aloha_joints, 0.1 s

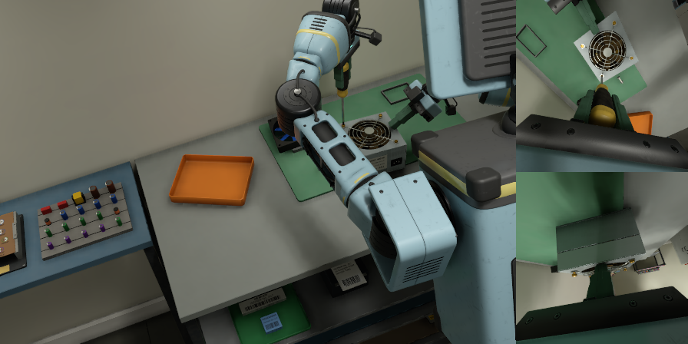R joints 82 24 -63 83 97 -58 -47, 552 21 113, 3 80 -60, -100 3 0, 0. L joints 123 19 -88 62 -83 100 -93, 609 145 267, 0 0 -100, -68 73 0, 31. Torso joints 441. Base. Camera -572 575 1235, 69 -10 -71, -26 -96 -13
[2.154, 0.333, -1.530, 1.081, -1.456, 1.744, -1.629, 0.28, 1.426, 0.418, -1.097, 1.442, 1.684, -1.005, -0.819, 0.00, 0.441, 0.000, 0.000, 0.000]

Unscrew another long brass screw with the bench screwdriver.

[2.156, 0.325, -1.541, 1.065, -1.454, 1.733, -1.125, 0.00, 1.427, 0.412, -1.106, 1.430, 1.677, -1.011, -0.818, 0.00, 0.441, 0.000, 0.000, 0.000]
